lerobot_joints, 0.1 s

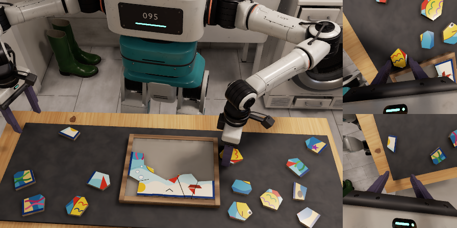R joints 84 59 -70 99 -90 105 -36, 461 -330 84, 0 0 -100, 97 -25 0, 77. L joints 108 61 -111 110 -83 83 131, 430 298 27, 0 0 -100, 99 -10 0, 63. Torso joints 355. Base. Camera 1047 241 916, -63 -12 -76, -19 98 0
{"right_j1.pos": 84.5, "right_j2.pos": 59.2, "right_j3.pos": -70.3, "right_j4.pos": 99.0, "right_j5.pos": -90.4, "right_j6.pos": 105.1, "right_j7.pos": -36.4, "right_grip.pos": 60, "left_j1.pos": 108.2, "left_j2.pos": 60.5, "left_j3.pos": -110.5, "left_j4.pos": 109.5, "left_j5.pos": -83.1, "left_j6.pos": 82.9, "left_j7.pos": 131.1, "left_grip.pos": 50, "t1.pos": 355.4, "forward.pos": 0.0, "left.pos": 0.0, "turn_left.pos": 0.0}

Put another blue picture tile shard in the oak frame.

{"right_j1.pos": 84.5, "right_j2.pos": 59.2, "right_j3.pos": -70.3, "right_j4.pos": 99.0, "right_j5.pos": -90.4, "right_j6.pos": 105.1, "right_j7.pos": -36.4, "right_grip.pos": 60, "left_j1.pos": 108.2, "left_j2.pos": 60.6, "left_j3.pos": -110.5, "left_j4.pos": 109.6, "left_j5.pos": -83.2, "left_j6.pos": 82.8, "left_j7.pos": 131.1, "left_grip.pos": 36, "t1.pos": 355.4, "forward.pos": 0.0, "left.pos": 0.0, "turn_left.pos": 0.0}
